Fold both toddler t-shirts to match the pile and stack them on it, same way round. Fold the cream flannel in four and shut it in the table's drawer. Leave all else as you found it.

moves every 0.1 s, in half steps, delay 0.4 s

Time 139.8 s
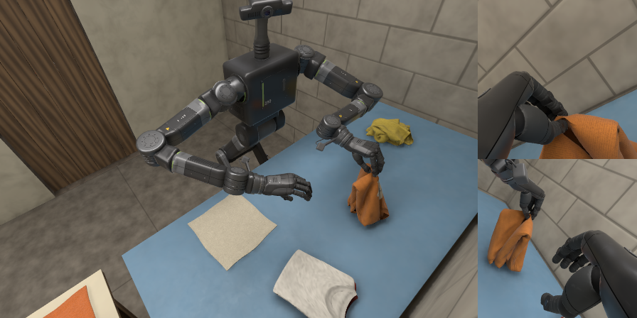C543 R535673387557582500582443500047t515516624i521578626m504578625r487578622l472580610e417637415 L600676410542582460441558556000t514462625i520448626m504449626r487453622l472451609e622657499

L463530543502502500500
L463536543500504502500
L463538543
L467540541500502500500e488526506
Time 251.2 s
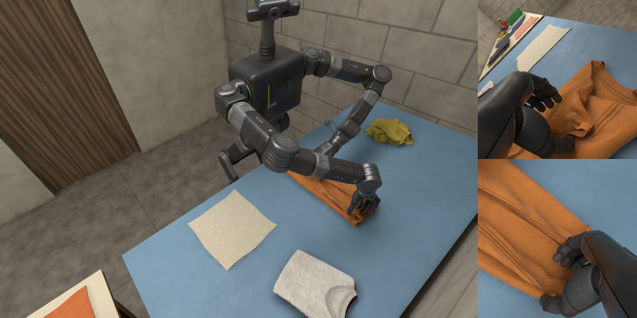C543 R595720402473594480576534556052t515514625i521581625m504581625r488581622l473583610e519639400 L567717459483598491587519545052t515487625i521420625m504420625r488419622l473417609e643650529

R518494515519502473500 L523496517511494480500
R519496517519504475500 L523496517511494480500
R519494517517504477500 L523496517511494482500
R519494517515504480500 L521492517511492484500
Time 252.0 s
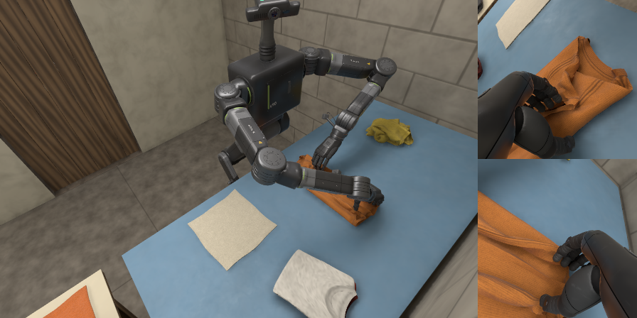C543 R604719409505600504582493557052t515514625i521581625m504581625r488581622l473583610e510650397 L578716466509599506584490554052t515487625i521420625m504420625r488419622l473417609e645643528

R510494510510502488500 L514492510506494490500
R508494508508502490500 L510494510506496492500
R504496506504502494500
R500496504
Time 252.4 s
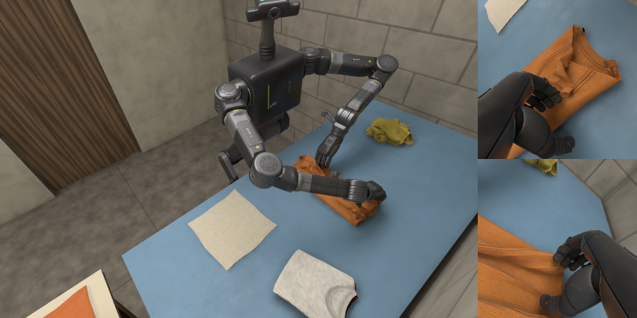C543 R608717412517598512582479554052t515514625i521581625m504581625r488581622l473583610e508655398 L582715469518598513580478556052t515487625i521420625m504420625r488419622l473417609e645639528

hold
hold
hold
hold
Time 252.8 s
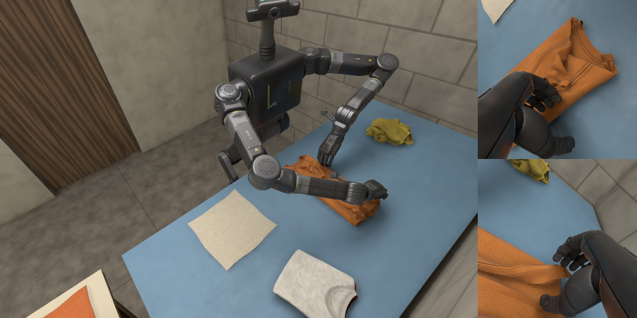C543 R610717413522597515581474553052t515514625i521581625m504581625r488581622l473583610e507657399 L584714470521596516578474557052t515487625i521420625m504420625r488419622l473417609e646638527

hold
R496484500500506500500t500502500i500498500m500498500r500498500 L500490502t500498500i500502500m500502500r500502500
R496470500500512502500t500505500i500495500m500495500r500495500l500497500 L502482502500502500500t500494500i500505500m500505500r500505500l500504500
R492456498500516502500i500495500m500495500r500495500e485452476 L504476502r500505500
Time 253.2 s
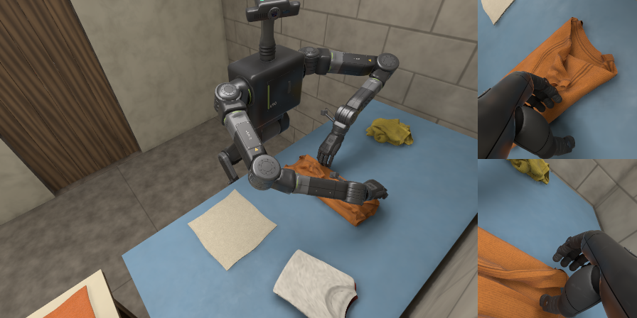C543 R610717413521597515581474553052t515514625i521581625m504581625r488581622l473583610e507657399 L584714470521597516578474557052t515487625i521420625m504420625r488419622l473417609e646638527

R490454498500518504500t500500499i500499500m500499500r500496500l500496500e483444477 L504474504500504500500t500499500i500501500m500501500r500504500l500505500
R486454496500522506500t500505499i500497500m500498500l500496500 L506470504t501494499i500503500m500502500
R482458497500526506500t500502500i500498500m500498500l500500499 L508466502t500499500i500502500l500501500
R474464491500528506500t500504500l500498500 L510466502500502500500t500495499i500503500l500501500
R464466487500528506500t500499500l500499500 L512462502500504500500t500501500i500501500
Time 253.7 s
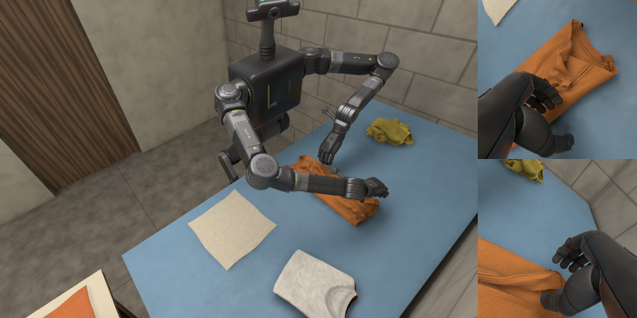C543 R609711413521597513585475546044t515518625i521576625m504576625r488576622l473580610e504649395 L584711471521597515578474556043t515482625i521424625m504424625r488424622l473421609e646636529

R449470480500530508500t500499500 L512462502
R437470476500532508500 L514462500500504500500i500499500
R427472474502534508500e456410493 L516462502500504500500e500474512
R419476474502534508500e436442492 L518462501500504498500
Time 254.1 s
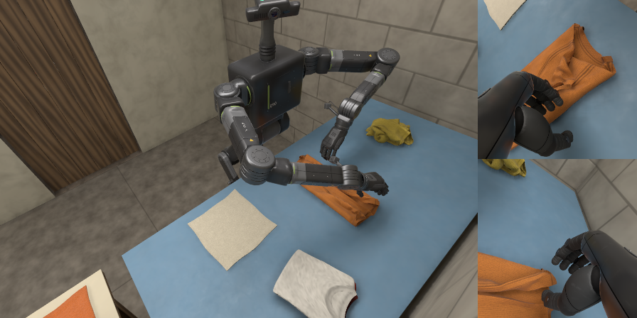C543 R605704411519598509593479530039t515520624i521574625m504574625r488575622l473578609e499635391 L586705471521597515579474555038t515479624i521426625m504426625r488425622l473423609e647633532

R417480477502534510500 L520462499500504498500
R417484479500536510500 L522462497500504500500
R426488486500536508500 L524464497500504500500
R432492494500536508500 L526464497502504500500
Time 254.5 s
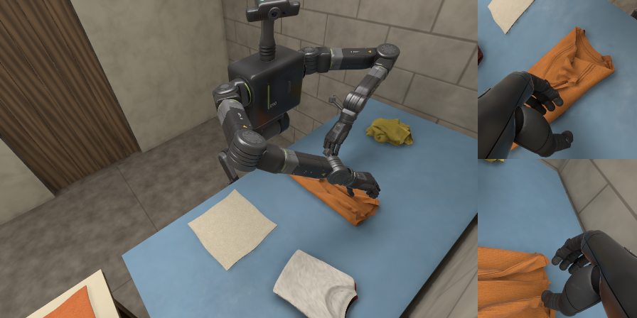C543 R592698406516599506598484509040t515519624i521574625m504574625r488575622l473577609e490619389 L590697471522597514581474553039t515480624i521426625m504426625r488425622l473423609e647628535

R440494504500534508500 L528466495502504500500
R442498514500534508500 L528468495500504500500
R445498522500532508500 L528470495500504500500
R445498528500530508500e478506503 L528470495500504500500
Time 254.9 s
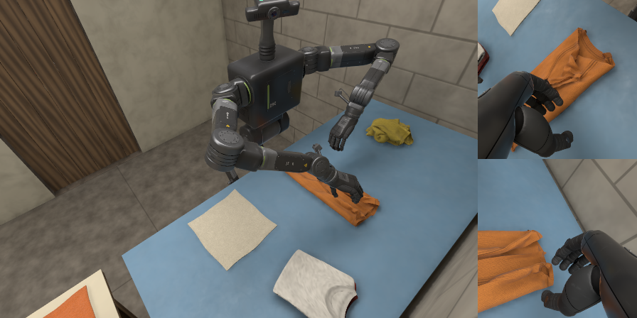C543 R577696402511599503598489485040t515519624i521574625m504574625r488575622l473577609e475621388 L594690470522597513582474551039t515480624i521426625m504426625r488425622l473423609e647625538

R445500532500528508500e484504502 L528472493500504500500
R447500534500526508500e490502502 L526478495
R453500533500524506500 L524480495500502500500
R459498533498522506500 L522480495500502500500
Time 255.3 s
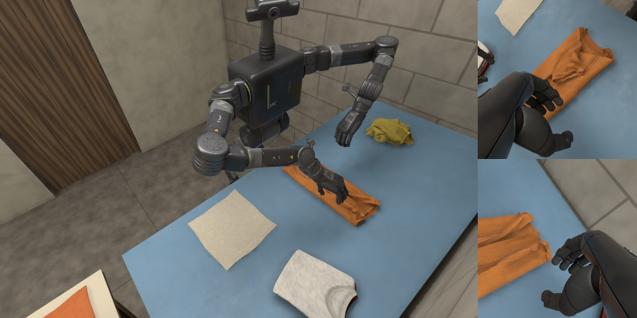C543 R565696405507600501593494463040t515519624i521574625m504574625r488575622l473577609e467624388 L600684469522597513584474548039t515480624i521426625m504426625r488425622l473423609e647623540

R465498531500518506500 L520484495
R473498527500514504500 L516486496500502498500
R483498517
R492498506500502502500 L502496500
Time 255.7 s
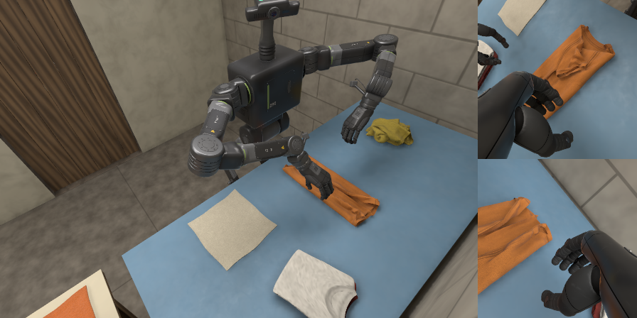C543 R555696411503600500585497447040t515519624i521574625m504574625r488575622l473577609e465625389 L605680468522597512585474546039t515480624i521426625m504426625r488425622l473423609e647622541

hold
hold
hold
hold
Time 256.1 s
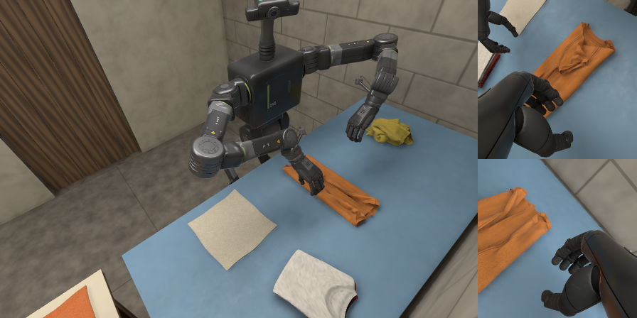C543 R551696415501600500580499440040t515519624i521574625m504574625r488575622l473577609e466626388 L608678467523597512585474545039t515480624i521426625m504426625r488425622l473423609e647621541

R500500502
hold
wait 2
B497500500
B487501500
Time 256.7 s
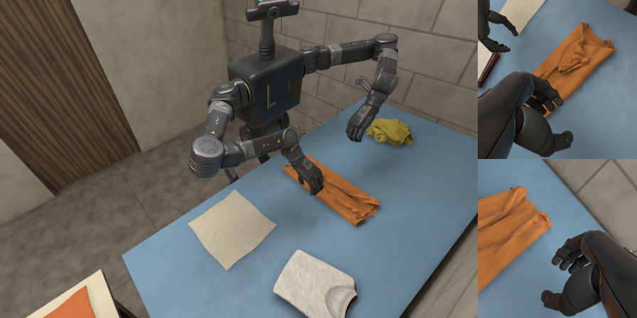C543 R551696415500600500580500440040t515519624i521574625m504574625r488575622l473577609e466626388 L608678467523596512585474545039t515480624i521426625m504426625r488425622l473423609e647621541

B473502500
B460503500
B450504501
B444505501
B442505500
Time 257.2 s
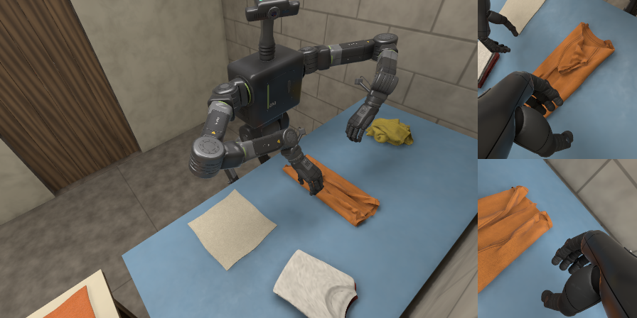C543 R549696417500600501580501440040t515519624i521574625m504574625r488575622l473577609e463626393 L607679469523597513585474545039t515480624i521426625m504426625r488425622l473423609e644621546

B445504500
B451504500
B461503501
B474502500
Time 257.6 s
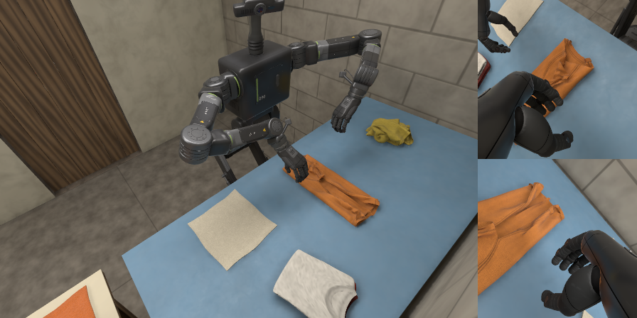C543 R534695440500600500580500440040t515519624i521574625m504574625r488575622l473577609e450626412 L592678492523596512585474546039t515480624i521426625m504426625r488425622l473423609e631621565

B487501500
hold
hold
hold
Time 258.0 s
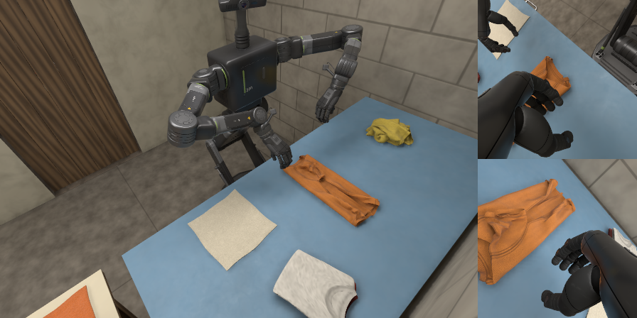C543 R525695454500600500580499440040t515519624i521574625m504574625r488575622l473577609e441626426 L583678506524596512585474546039t515480624i521426625m504426625r488425622l473423609e621621579

hold
hold
hold
hold
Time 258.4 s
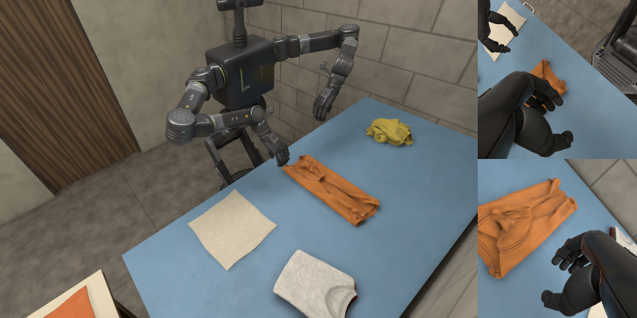C543 R525696454500600500580500440040t515519624i521574625m504574625r488575622l473577609e440626427 L583678505523597512585474546039t515480624i521426625m504426625r488425622l473423609e621621580

hold
hold
L496498500
L490498496496502504500
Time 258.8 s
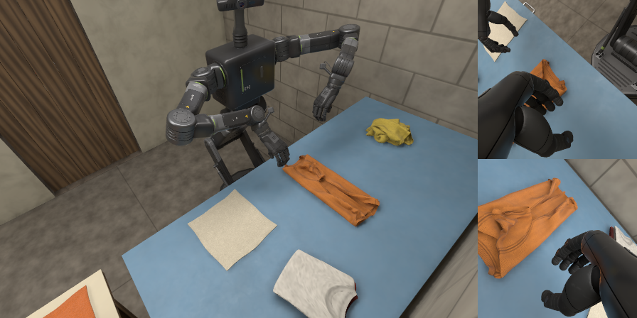C543 R525696454500600500580500440040t515519624i521574625m504574625r488575622l473577609e440626427 L582678506523596512585474546039t515480624i521426625m504426625r488425622l473423609e621621580

L480498491492502510500
L467498483489504516500
L455496477485504522500e500508494
L445492470481506529500e500508492
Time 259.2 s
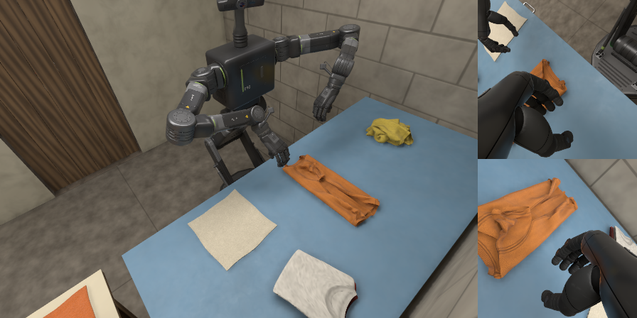C543 R525696454500600500580500440040t515519624i521574625m504574625r488575622l473577609e440626427 L582678506523597512585474546039t515480624i521426625m504426625r488425622l473423609e621621580

L437486464477504535500e500514490
L431480456473502539500e502522494
L428476452469498543500e502528496
L430464444465492545500e500528492
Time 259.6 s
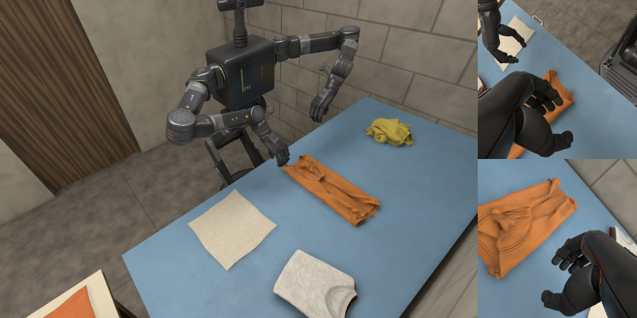C543 R525696454500600500580500440040t515519624i521574625m504574625r488575622l473577609e440626427 L575678502511599504589488545039t515480624i521426625m504426625r488425622l473423609e621623579

L438456438463486547500e500532494
L450450434463478547500e500532496
L466450429463470547500e498534494
L484452424465462545500e498538494
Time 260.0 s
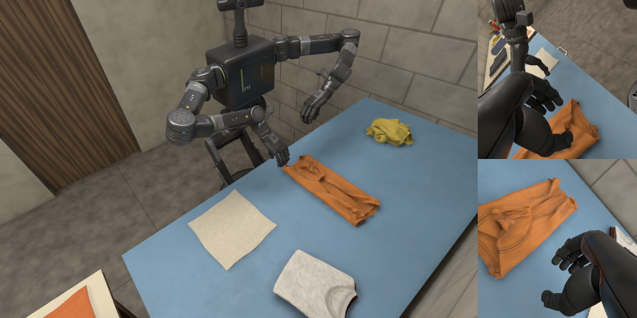C543 R525696454500600500580500440040t515519624i521574625m504574625r488575622l473577609e440626427 L560674492484598485588521543039t515480624i521426625m504426625r488425622l473423609e621628577

L506458424471454541500e496540492
L528472425479446537500e496542496
L546486433487440532500
L560500442495436530500e494544502
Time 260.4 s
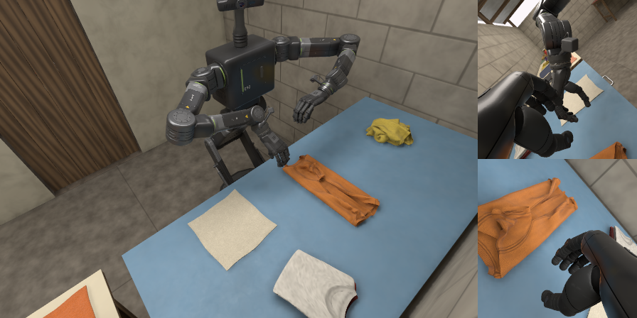C543 R525696454500600500580500440040t515519624i521574625m504574625r488575622l473577609e440626427 L550662475459579455564560547039t515480624i521426625m504426625r488425622l473423609e621634576

L565506458503436528500e492544502
L565518476515438526500e492540504
L562526492523440523500e492534504
L558544508531444521500e492532506
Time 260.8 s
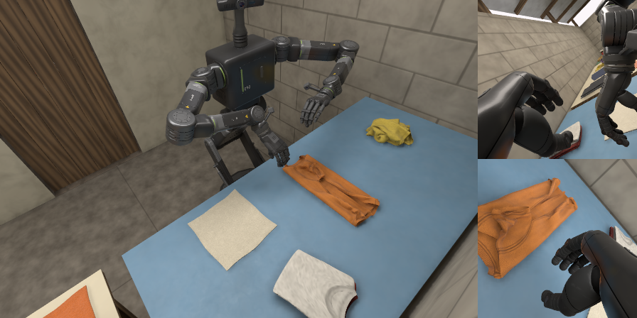C543 R525696454500600500580500440040t515519624i521574625m504574625r488575622l473577609e440626427 L556658462462565435532576557039t515480624i521426625m504426625r488425622l473423609e620641575

L549560524539450519500e492528508
L539570539544458515500e492526508
L528574549548466511500e492524506
L514574558548474509500e494524506
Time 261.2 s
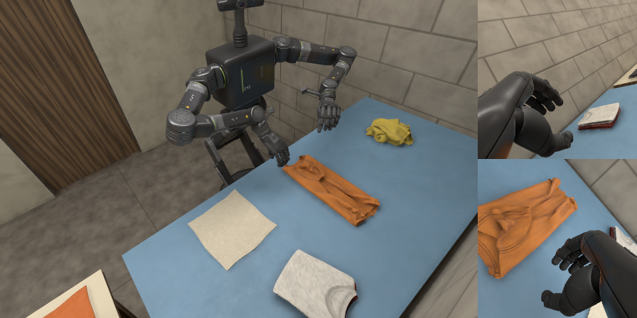C543 R525696454500600500580500440040t515519624i521574625m504574625r488575622l473577609e440626427 L570663457479568430493571570039t515480624i521426625m504426625r488425622l473423609e618648576

L504568564548480507500e494520504
L498562566548486507500e494518504
L494552564544492505500e494514504
L490544560538496503500e494512504
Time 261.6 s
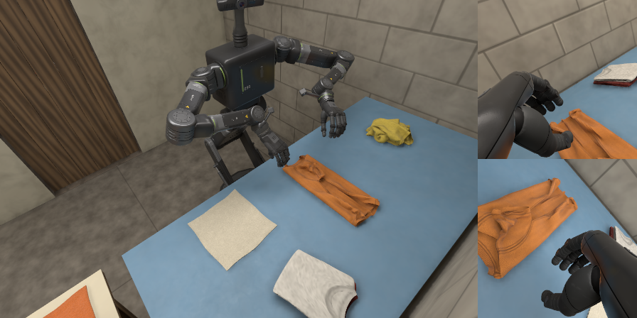C543 R525696454500600500580500440040t515519624i521574625m504574625r488575622l473577609e440626427 L578677465489585449466545582039t515480624i521426625m504426625r488425622l473423609e617653578

L490534554532498501500e496510502
L491526544526498501500e496508500
L491518534520500501500e498506500
L495508520512500502500e498504500
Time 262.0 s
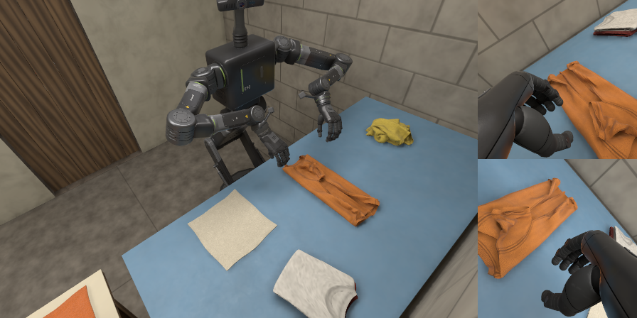C543 R525696454500600500580500440040t515519624i521574625m504574625r488575622l473577609e440626427 L577690479489596476457517589039t515480624i521426625m504426625r488425622l473423609e616656579

L496502510506500502500
hold
hold
hold
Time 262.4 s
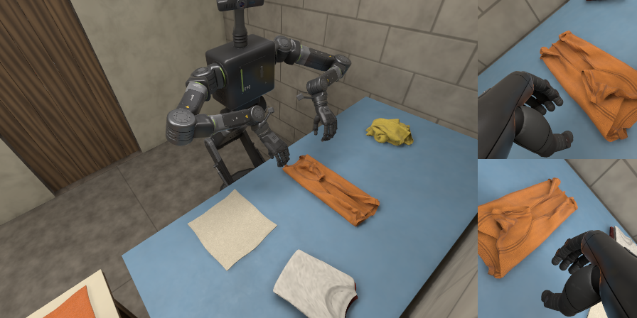C543 R525696454500600500580500440040t515519624i521574625m504574625r488575622l473577609e440626427 L576695488488599493456501590039t515480624i521426625m504426625r488425622l473423609e615658580

hold
hold
L502500502
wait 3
Lt502499500i500498500
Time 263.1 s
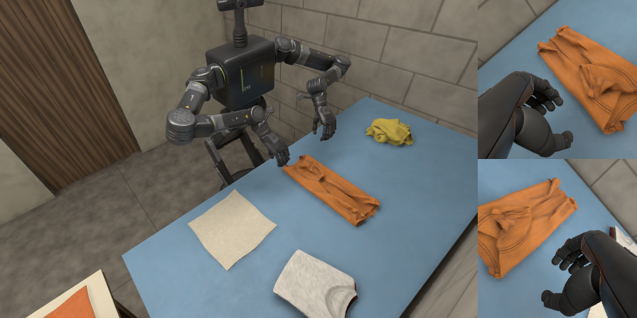C543 R525696454500600500580500440040t515519624i521574625m504574625r488575622l473577609e440626427 L575695489487599494456500590039t515480624i521426625m504426625r488425622l473423609e615658580

Lt524488499i500488501m500491502r500497500
Lt546467488i503460493m500474503r499485502l497493499
Lt549447472i504444480m500441491r497455494l493479495
Lt526437458i504452476m501439481r496440481l490467487
Lt493444460i503474483m501458481r496451476l491466481
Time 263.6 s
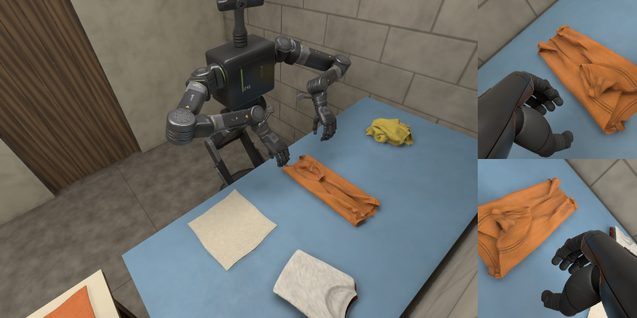C543 R525696454500600500580500440040t515519624i521574625m504574625r488575622l473577609e440626427 L576696489487599494456500590040t517480624i521424625m504425625r488425622l473423609e615658580

Lt485467475i501490492m501483488l495479485
Lt490489492i501493493m500491491r499491490l498490491
Lt494497500m500492492l499494493
L502498500t497499501r500498498
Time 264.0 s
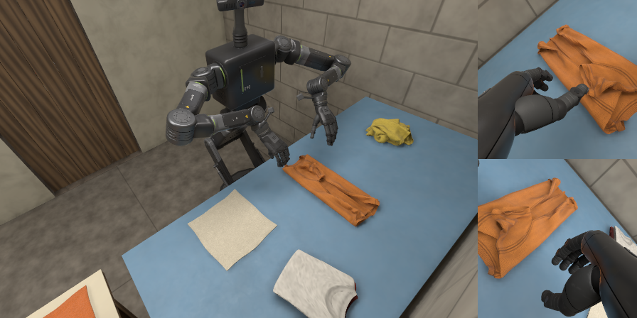C543 R525696454500600500580500440040t515519624i521574625m504574625r488575622l473577609e440626427 L576696489487599494456500590040t573419591i525366606m504362615r484371612l464396601e615658580

L508500494498500498500
L516502490498498496500t499499499
L520504487496498494500
L522506485496498494500t501500499
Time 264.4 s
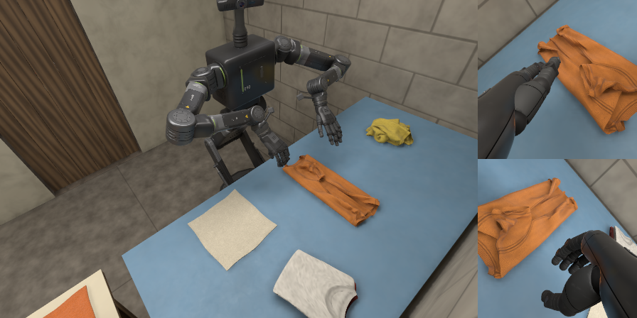C543 R525696454500600500580500440040t515519624i521574625m504574625r488575622l473577609e440626427 L576696489487599494456500590030t557397575i527357598m505348603r482356597l461379587e615658580

L523506483496498494500t500500499
L525506481496496494500
L529508479494496494500
L529510477494496492500
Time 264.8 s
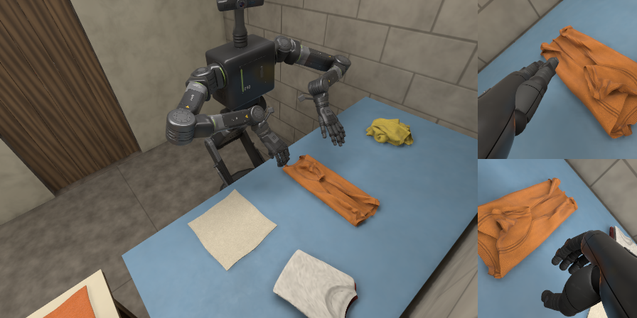C543 R525696454500600500580500440040t515519624i521574625m504574625r488575622l473577609e440626427 L579696487490599492455503589030t555396575i527357597m505346601r482355597l460377585e615658580

L531510477494496492500
L531512475492496492500
L533514473492496490500
L533514473492496490500
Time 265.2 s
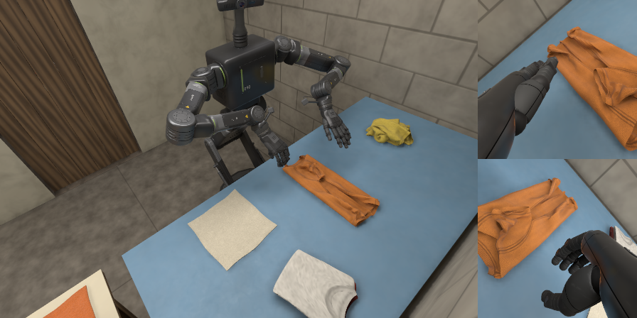C543 R525696454500600500580500440040t515519624i521574625m504574625r488575622l473577609e440626427 L585698482494599488453508588030t555396574i527357597m505346601r482355597l460377585e615659579

L533514471492496490500
L533516469492496490500e498508486
L533518467492496490500
L533518467492496490500
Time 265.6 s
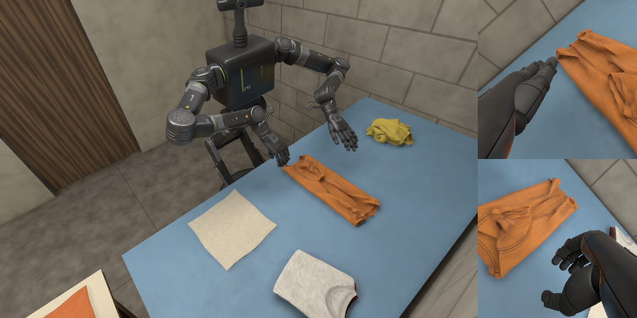C543 R525696454500600500580500440040t515519624i521574625m504574625r488575622l473577609e440626427 L591701477500599484452514586030t555396574i527357597m505346601r482355597l460377585e614661578

L533520467492496490500
L533520467490494490500
L533522465490494488500
L531522463492494488500
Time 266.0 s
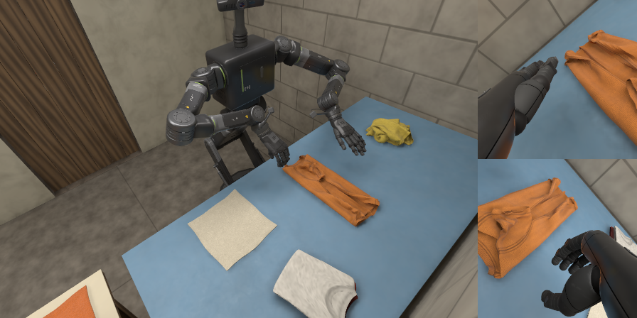C543 R525696454500600500580500440040t515519624i521574625m504574625r488575622l473577609e440626427 L599705470507597479451522584030t555396574i527357597m505346601r482355597l460377585e613664575

L531522463492496488500
L531524463492496490500
L531526461494496494500e487512470
L533528457496498496500e489508464
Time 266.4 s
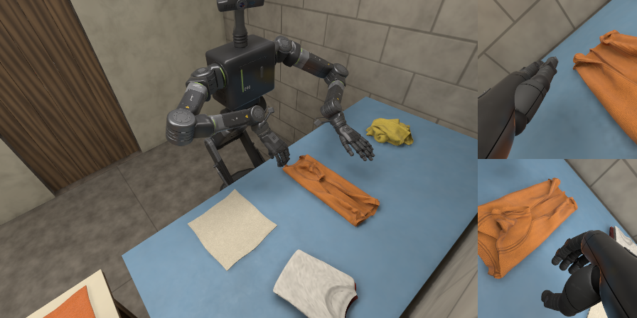C543 R525696454500600500580500440040t515519624i521574625m504574625r488575622l473577609e440626427 L606709463514595473450531581030t555396574i527357597m505346602r482355597l460377585e610668571

L535530453e487506458
L534536451e483510455
L532534449e480508451
L531534453e478510451
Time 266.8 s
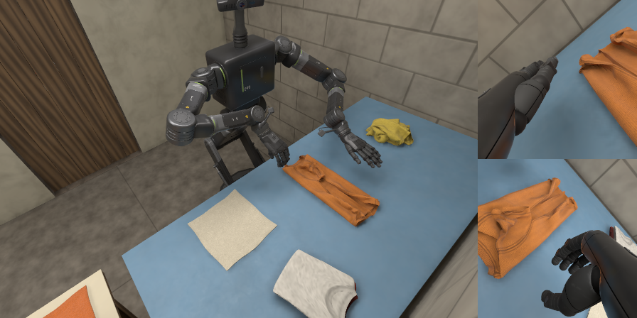C543 R525696454500600500580500440040t515519624i521574625m504574625r488575622l473577609e440626427 L612714454520593470449536578030t555396574i527357597m505346602r482355597l460377585e608670565

L525532457e479508453
L519530461e479508455
L511526468e479506459
L503522474
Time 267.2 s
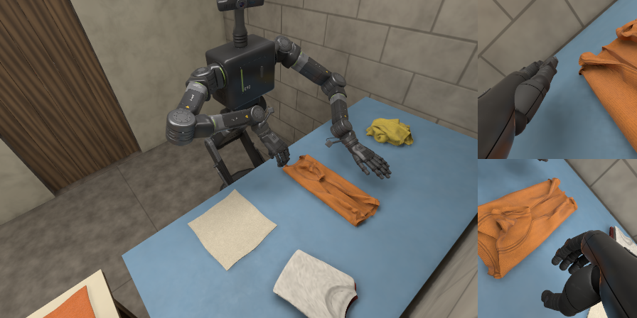C543 R525696454500600500580500440040t515519624i521574625m504574625r488575622l473577609e440626427 L619722444520593469450537578030t555396574i527357597m505346602r482355597l460377585e604672555

L493514478
L483512479
L471508475
L463506469
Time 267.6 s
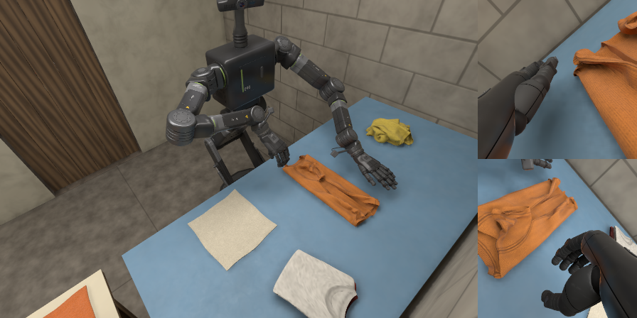C543 R525696454500600500580500440040t515519624i521574625m504574625r488575622l473577609e440626427 L622728437520593469450537578030t555396574i527357597m505346602r482355597l460377585e600673547

L459504467
L459504469
L463504473
L467506477
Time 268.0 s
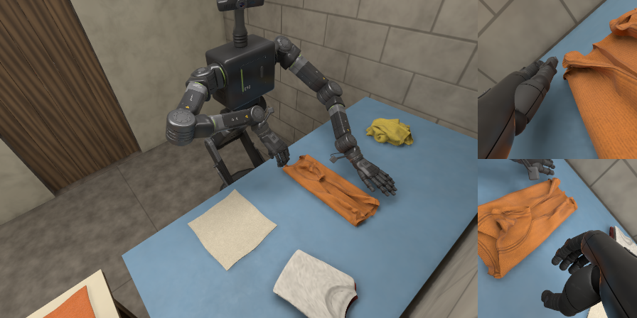C543 R525696454500600500580500440040t515519624i521574625m504574625r488575622l473577609e440626427 L619731432521593469450537578030t555396574i527357597m505346602r482355597l460377585e595675542

L471504479
L473506481
L475504483
L476504485e485498480
